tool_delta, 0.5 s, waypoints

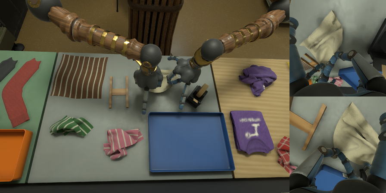R 65 737 354, 5 100 5, 99 -4 -13, 0, tips 0 -5 175, 143 0 159, 0 13 173, -144 0 159. L 205 727 380, -29 96 0, 95 29 16, 0, tips 0 4 175, 139 0 161, 0 -15 178, -144 0 159. Base. Camera 800, 6 93 37, 100 -7 0

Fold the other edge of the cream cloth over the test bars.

R526485477494498487500t500507495i500500500m500496497r500500500 L511497480491499493501t500496498i501500499m500503499r498500498 B500500500
